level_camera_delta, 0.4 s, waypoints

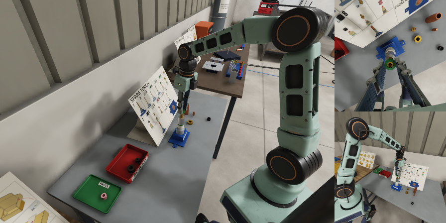R 92 511 675, -1 100 0, 62 0 79, 27. Base. Camera 721, 2 62 78, 100 -3 0

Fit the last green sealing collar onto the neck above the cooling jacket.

R500533500500500500494 B500500500
